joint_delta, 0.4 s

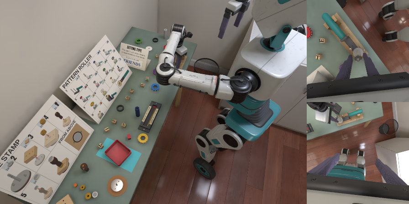R joints 134 24 -87 104 -46 98 -95, 300 -54 1182, 0 0 -100, 0 -100 0, 128. L joints 86 31 -87 93 -92 90 -34, 483 120 912, -1 -4 -100, -100 9 0, 38. Torso joints 355. Base. Camera -85 847 1859, 40 -38 -83, -69 -73 0

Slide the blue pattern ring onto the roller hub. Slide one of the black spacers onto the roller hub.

L532507519518525535550500
